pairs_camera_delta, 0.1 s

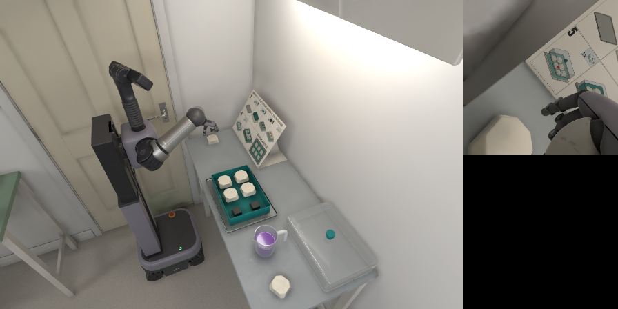R -130 -140 1672, 4 73 68, 94 -25 22, 55, tips 12 -7 104, 13 86 105, 6 36 62, -8 34 56. Base. Camera 1099, -3 -73 -68

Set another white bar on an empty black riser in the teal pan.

position x=+2 y=+20 z=+20 grip=+2 thumb thumb_x=+0 thumb_y=-1 thumb_z=+0 index index_x=+0 index_y=+1 index_z=+0 middle middle_x=+0 middle_y=+0 middle_z=+0 ring ring_x=+0 ring_y=+0 ring_z=+0 | base forward=+0 left=+0 turn_left=+0.0
